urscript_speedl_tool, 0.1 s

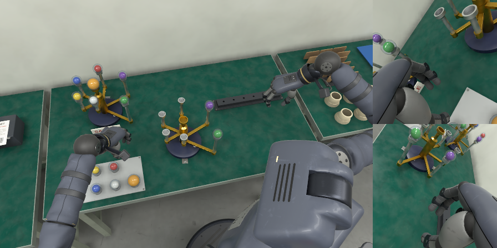R 338 805 599, 0 100 0, -100 0 5, 37, tips 15 21 124, 24 73 125, 6 73 125, -10 41 66, -22 39 59. L -226 873 445, 0 100 0, -31 1 -95, 47, tips 15 -15 124, 24 -77 125, 6 -77 126, -10 -40 66, -22 -39 60. Base. Camera 1008, 1 85 53, 100 -1 0

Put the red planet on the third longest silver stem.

speedl(in_tool([0.000, 0.000, 0.000, 0.00, 0.00, 0.00]), a=5) # right
rq_move(156) # right
set_thumb([0.000, 0.000, 0.000]) # right
set_index([0.000, 0.000, 0.000]) # right
set_middle([0.000, 0.000, 0.000]) # right
set_ring([0.000, 0.000, 0.000]) # right
set_little([0.000, 0.000, 0.000]) # right
speedl(in_tool([-0.124, 0.123, 0.152, 0.00, 0.00, 0.00]), a=5) # left
rq_move(130) # left
set_thumb([0.000, 0.000, 0.000]) # left
set_index([0.000, 0.000, 0.000]) # left
set_middle([0.000, 0.000, 0.000]) # left
set_ring([0.000, 0.000, 0.000]) # left
set_little([0.000, 0.000, 0.000]) # left
set_base([0.000, 0.000, 0.00])
